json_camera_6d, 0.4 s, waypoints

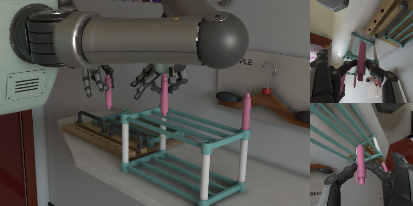R 27 -40 1256, -10 67 73, -99 2 -16, 14, tips 0 -17 143, 23 79 145, 0 14 145, -23 84 143. L -152 -58 1448, 47 88 2, 41 -24 88, 13, tips 0 16 144, 23 -85 142, 0 -15 146, -23 -78 145. Base. Camera 593, 2 -96 -27
{"right": {"position": [0.027, -0.040, 1.256], "rotation": [0.120, 0.739, -0.663, -0.987, 0.018, -0.158], "gripper": 0.014, "thumb": [0.000, -0.017, 0.143], "index": [0.023, 0.079, 0.145], "middle": [0.000, 0.014, 0.145], "ring": [-0.023, 0.084, 0.143]}, "left": {"position": [-0.152, -0.058, 1.448], "rotation": [-0.779, 0.404, 0.479, 0.413, -0.245, 0.877], "gripper": 0.013, "thumb": [0.000, 0.016, 0.144], "index": [0.023, -0.085, 0.142], "middle": [0.000, -0.015, 0.146], "ring": [-0.023, -0.078, 0.145]}, "base": [0.000, 0.000, 0.000]}

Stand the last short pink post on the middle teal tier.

{"right": {"position": [0.090, -0.019, 1.176], "rotation": [0.024, 0.742, -0.670, -0.998, -0.015, -0.053], "gripper": 0.000, "thumb": [0.000, 0.010, 0.129], "index": [0.023, 0.078, 0.145], "middle": [0.000, -0.025, 0.119], "ring": [-0.023, 0.089, 0.140]}, "left": {"position": [-0.116, -0.070, 1.387], "rotation": [-0.799, 0.426, 0.425, 0.345, -0.255, 0.904], "gripper": 0.000, "thumb": [0.000, -0.011, 0.130], "index": [0.023, -0.085, 0.143], "middle": [0.000, 0.027, 0.118], "ring": [-0.023, -0.078, 0.146]}, "base": [0.000, 0.000, 0.000]}
